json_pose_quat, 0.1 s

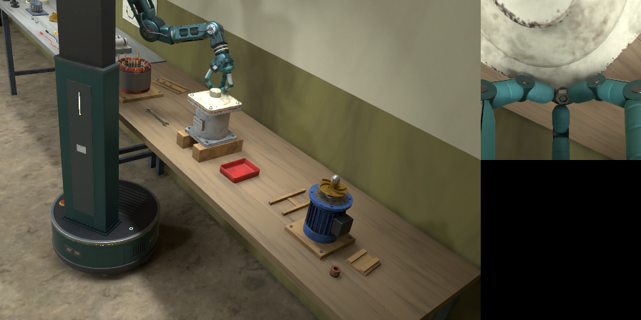R 102 -486 224, -1 0 -100, 42 91 -1, 17, tips 0 -17 136, 15 9 136, -14 8 136. Base. Camera -1611 -1150 986, 82 25 -51, 37 -92 13
{"arm": {"position": [0.102, -0.486, 0.224], "rotation": [0.004, -0.217, -0.976, 0.003], "gripper": 0.017, "thumb": [0.000, -0.017, 0.136], "index": [0.015, 0.009, 0.136], "middle": [-0.014, 0.008, 0.136]}, "base": [0.000, 0.000, 0.000]}

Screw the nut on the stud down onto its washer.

{"arm": {"position": [0.102, -0.485, 0.223], "rotation": [0.004, -0.276, -0.961, 0.003], "gripper": 0.016, "thumb": [0.000, -0.018, 0.136], "index": [0.014, 0.008, 0.135], "middle": [-0.015, 0.008, 0.136]}}
